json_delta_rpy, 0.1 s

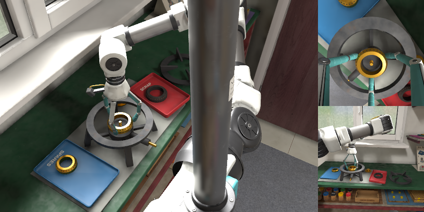R 465 -278 91, -1 -1 -100, 35 -94 0, 83, tips 0 -47 199, 42 25 199, -41 24 199. Base. Camera -47 271 966, 37 -58 -73, -83 -56 2

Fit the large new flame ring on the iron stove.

{"arm": {"position": {"x": -0.1, "y": 0.1, "z": -2.4}, "grip": 0.39}}
